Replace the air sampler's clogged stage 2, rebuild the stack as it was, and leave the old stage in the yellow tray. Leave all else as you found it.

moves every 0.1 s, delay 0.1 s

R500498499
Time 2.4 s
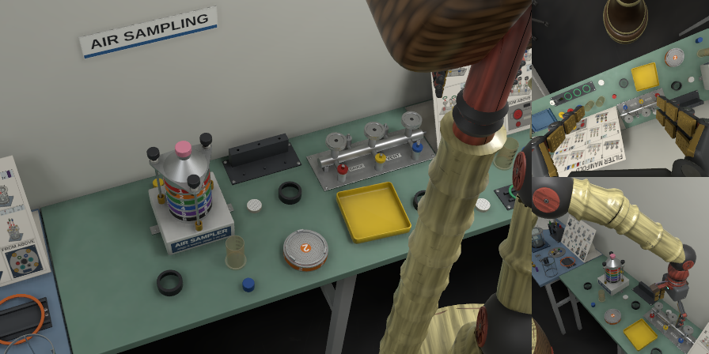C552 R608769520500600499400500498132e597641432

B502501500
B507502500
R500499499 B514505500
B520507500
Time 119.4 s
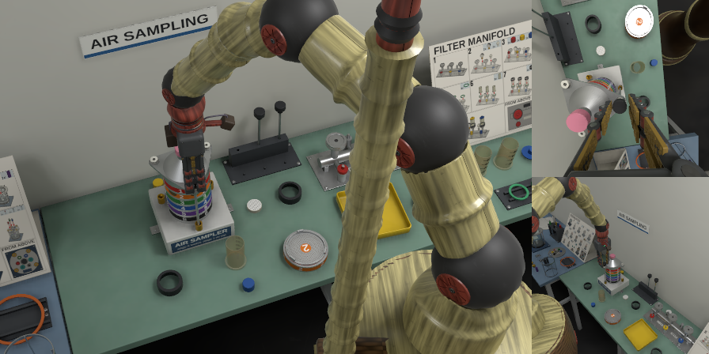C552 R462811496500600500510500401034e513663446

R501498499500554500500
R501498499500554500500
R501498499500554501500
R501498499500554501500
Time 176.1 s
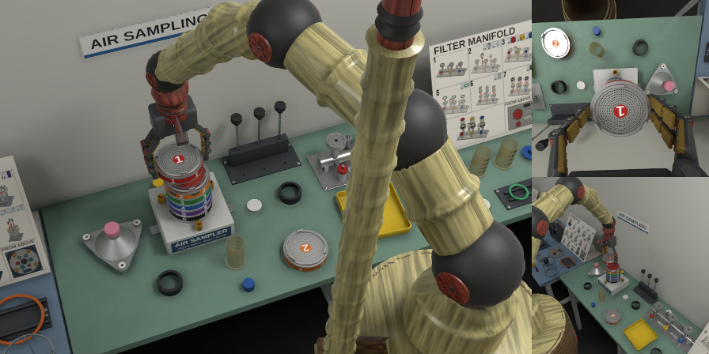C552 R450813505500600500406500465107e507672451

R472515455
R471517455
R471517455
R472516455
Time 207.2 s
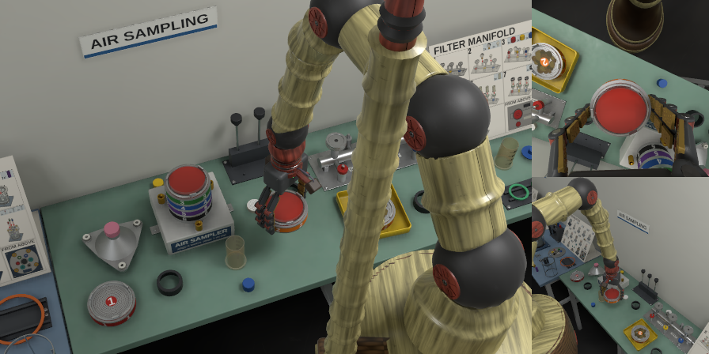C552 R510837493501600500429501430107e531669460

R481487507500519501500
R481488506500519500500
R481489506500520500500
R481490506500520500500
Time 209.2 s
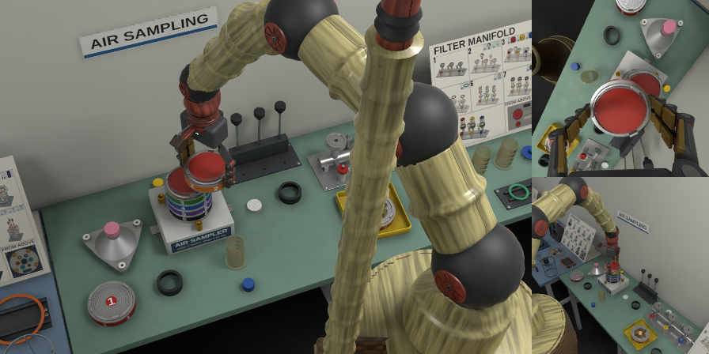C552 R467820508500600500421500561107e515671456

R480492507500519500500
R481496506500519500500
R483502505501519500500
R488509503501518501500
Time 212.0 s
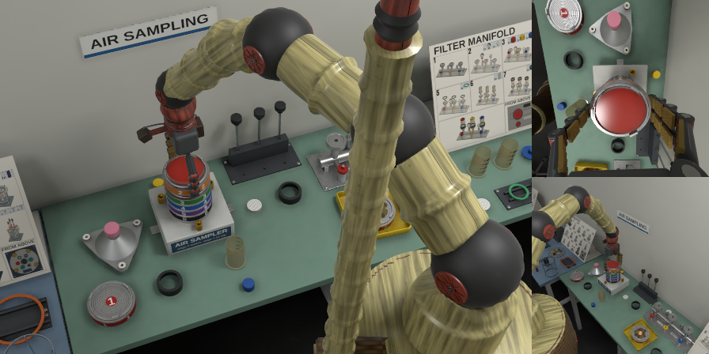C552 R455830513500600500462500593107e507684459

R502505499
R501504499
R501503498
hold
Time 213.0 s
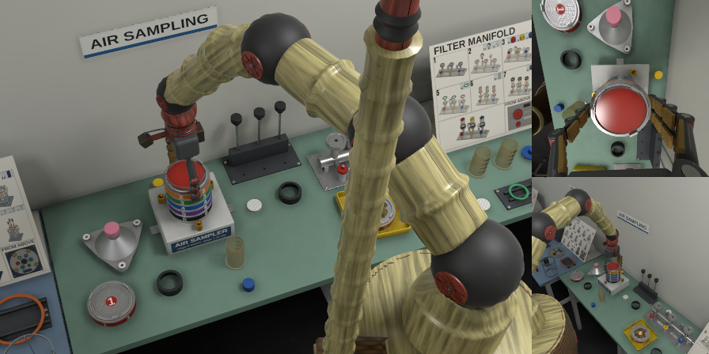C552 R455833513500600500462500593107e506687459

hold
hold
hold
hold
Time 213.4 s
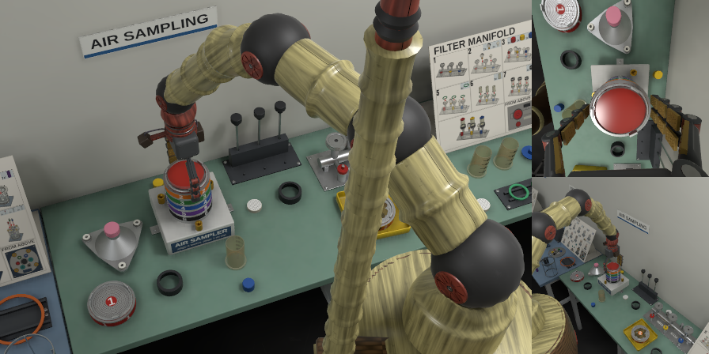C552 R455833513500600500462500593119e506687459

hold
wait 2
R502488499
R502478499500500500504
R501471499
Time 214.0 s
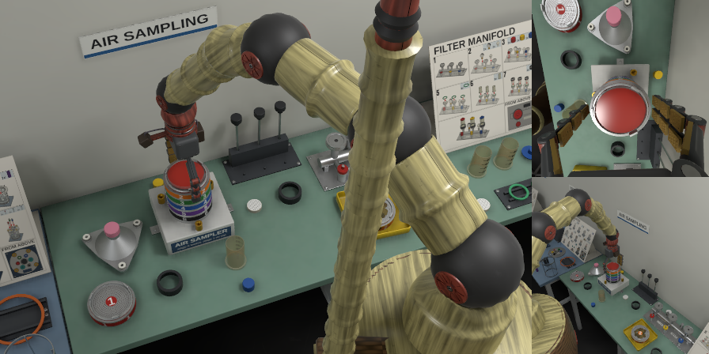C552 R455833512500600500462500593120e507686459

R501471497500498500500
R499472496500494500500
R496475492500490500500
R490486483500487500500
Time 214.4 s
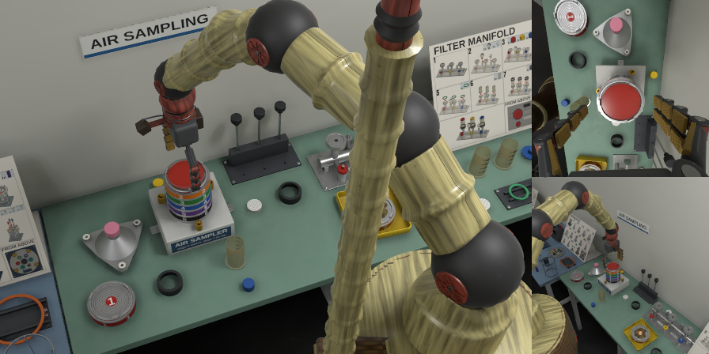C552 R455821512500600500459500591124e509678457

R484496474500484500500
R481506469500482499500
R479509468500481500500
R479512467500481500500
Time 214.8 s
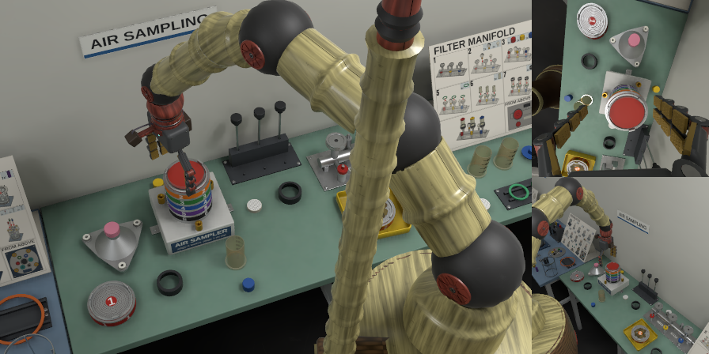C552 R449819503500600500440500580124e505675451

R479511468500482500500
R479511468500482500500
R480511467500481501500
R480512467500481501500
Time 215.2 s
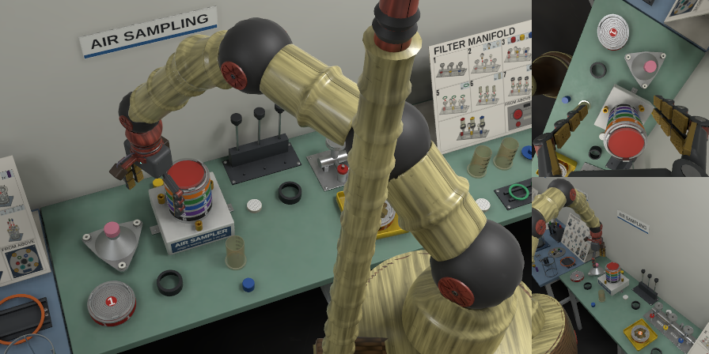C552 R439825490501600500420500561124e498679445

R480512468500481501500
R479512468500481500500
R479512467499482500500
R479511467500482500500
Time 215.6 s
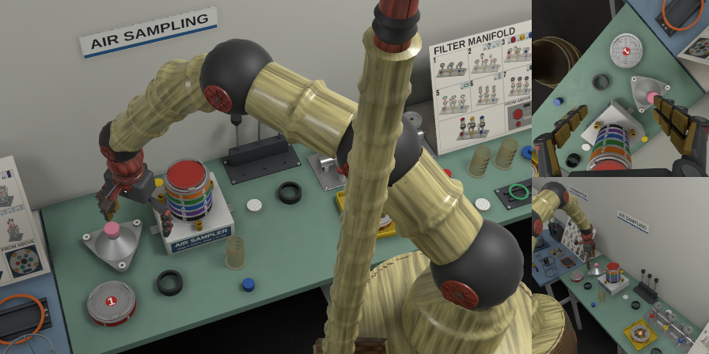C552 R430831477500600501407500536124e492683438

R480511468500481501500
R480514468500481501500
R481516470500481501500
R483521472500482500500
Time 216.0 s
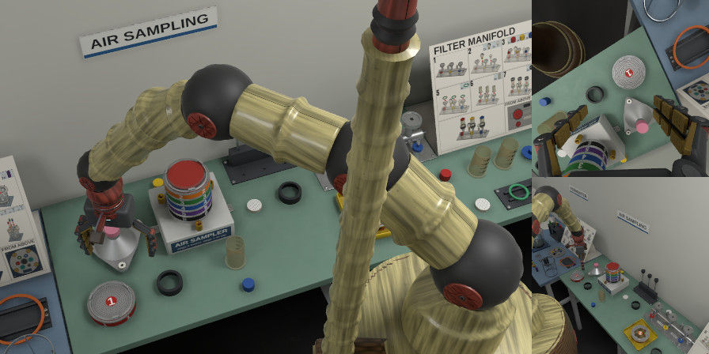C552 R421837463500600500400500509124e485688431

R485526476500482500500
R489531482499482501500
R493532488500482501500
R497528493500485501500
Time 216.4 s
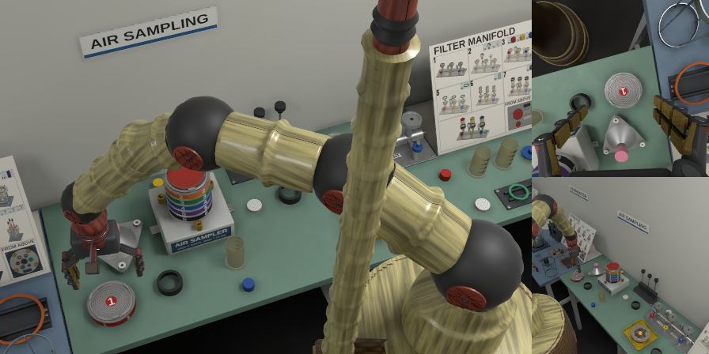C552 R414850453501600500402501479124e479702426

R500522496500489501500
R501516498500494501500
R501512499
R501506499
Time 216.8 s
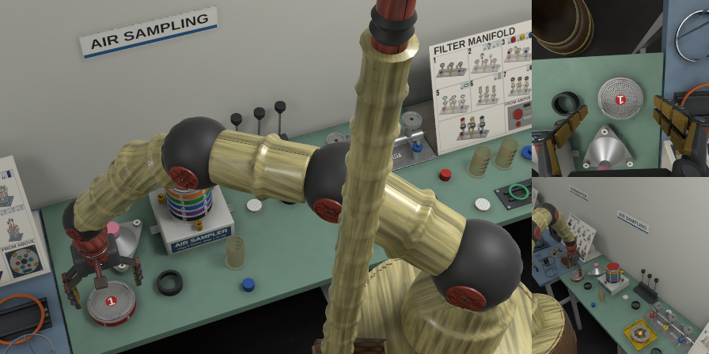C552 R413859452501600500406501466124e477709426

hold
hold
hold
R501505499
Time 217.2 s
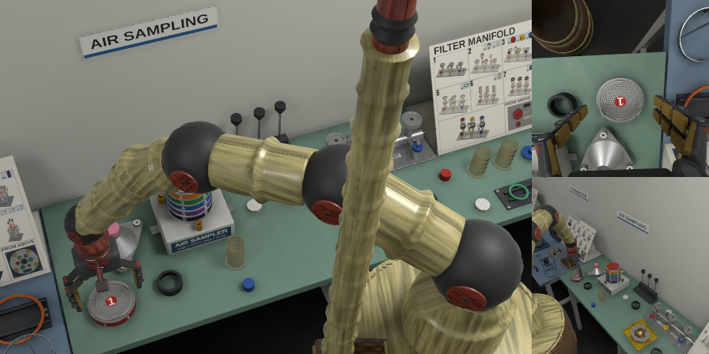C552 R413861452500600500406500466124e477710426

R501513499
R502520498
R501521499
R501517499
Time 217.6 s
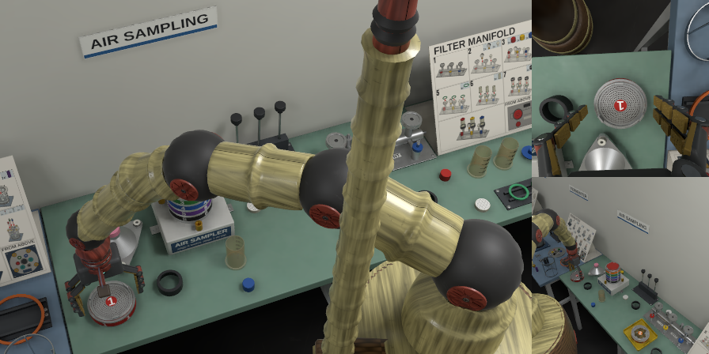C552 R413867452501600500406501466124e477716426

R501510499
R501503499
hold
hold
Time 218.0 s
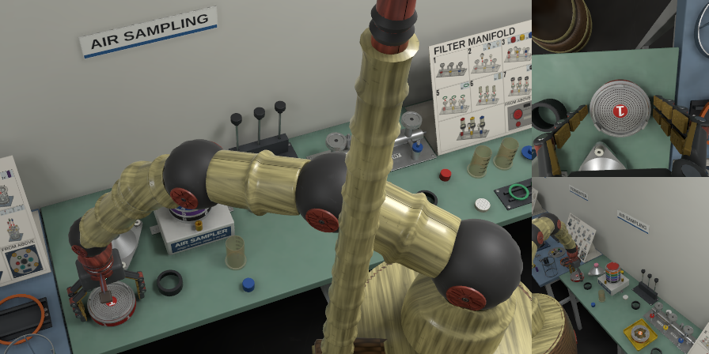C552 R413872452500600500406500466124e477721426

hold
R501498499500500500472
hold
hold
R501497499
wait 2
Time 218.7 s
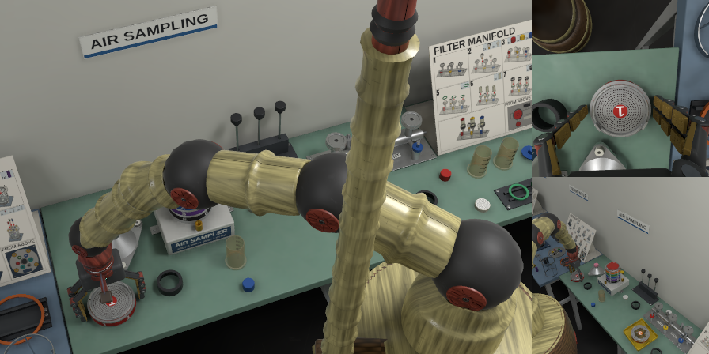C552 R413872452500600500406500466122e477721426

hold
hold
hold
hold
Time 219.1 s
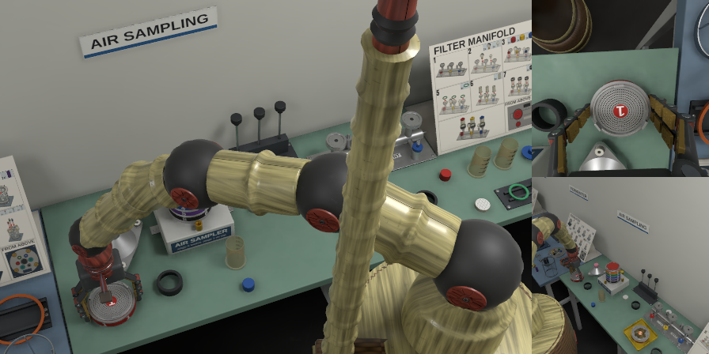C552 R413872452500600500406500466107e477721426

hold
hold
R501488499
R501476500
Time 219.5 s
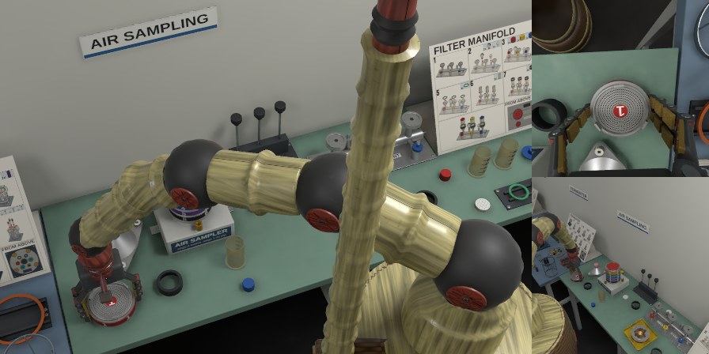C552 R413872452500600500406500466107e477721426

R501460502
R506451504
R509446509
R512446515
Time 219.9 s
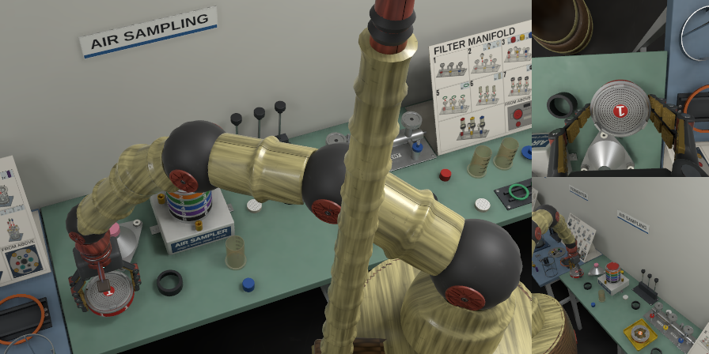C552 R414859453500600500406500466107e478708426

R516450521
R520454527
R524460531
R526464535
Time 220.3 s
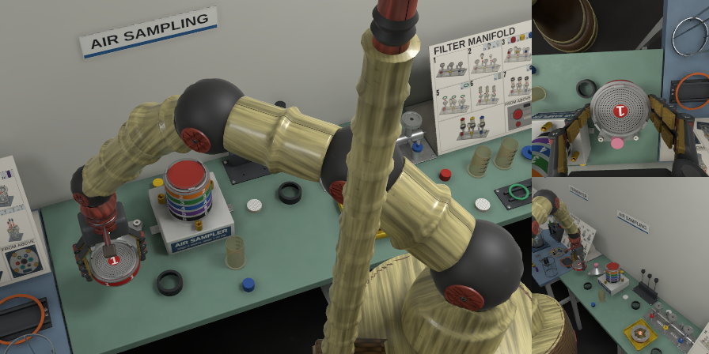C552 R420838461500600500406500466107e484690430

R528469538
R529472540
R530474540
R529474540
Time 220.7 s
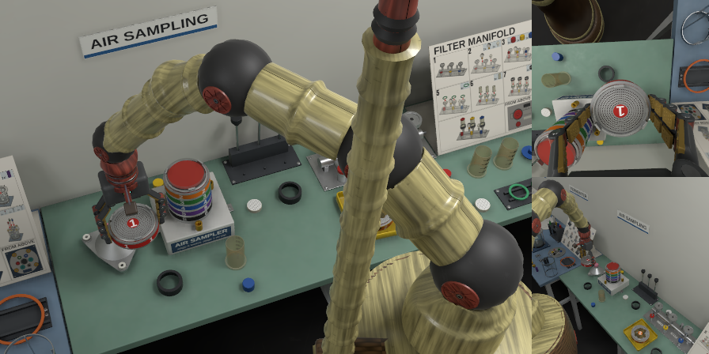C552 R431826477500600500406500466107e493679438

R529474540
R529475540
R529475539
R529476538
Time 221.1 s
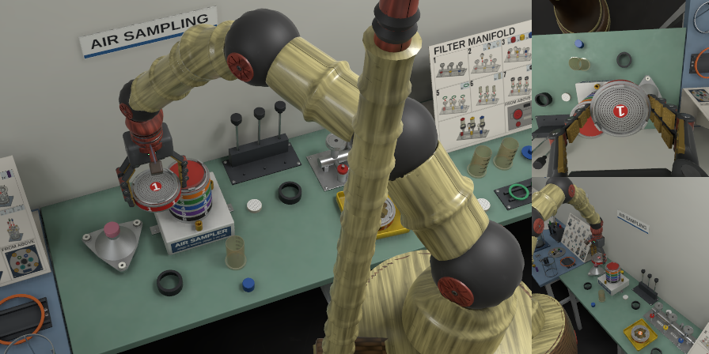C552 R442816494500600500406500466107e503673446

R526484535
R522496530
R515512520
R509523511
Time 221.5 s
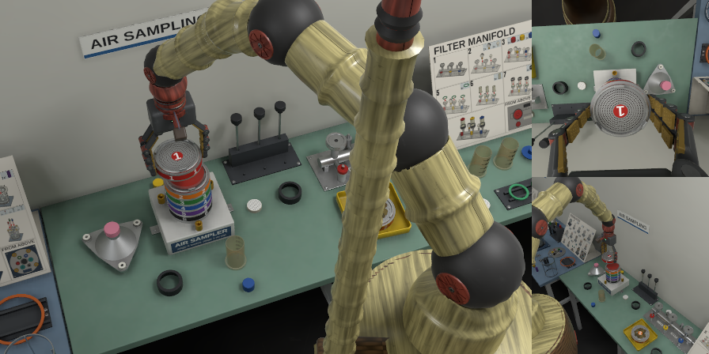C552 R453810509500600499406500466107e510671453

R504523503501500500500
R502515499
R501505498
hold
